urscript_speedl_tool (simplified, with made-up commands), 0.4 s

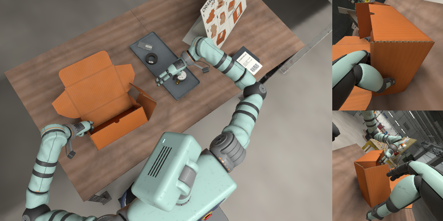R 118 997 499, -32 93 -19, -79 -37 -49, 78, tips 13 -6 104, 18 85 106, 4 84 106. L -205 1094 291, -2 100 4, -71 1 -71, 3, tips 12 -37 102, 19 -52 105, 4 -55 104. Base. Camera 1179, 11 93 34, 99 -12 0

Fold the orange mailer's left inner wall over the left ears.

right: speedl(in_tool([0.001, 0.000, 0.002, -0.01, -0.01, 0.00]), a=5)
right: rq_move(11)
right: set_thumb([0.000, 0.000, 0.000])
right: set_index([0.000, 0.000, 0.000])
right: set_middle([0.000, 0.000, 0.000])
left: speedl(in_tool([-0.001, 0.001, 0.000, 0.00, 0.00, 0.00]), a=5)
left: rq_move(254)
left: set_thumb([0.002, -0.002, -0.003])
left: set_index([-0.001, 0.007, -0.005])
left: set_middle([0.000, 0.000, 0.000])
set_base([0.000, 0.000, 0.000])
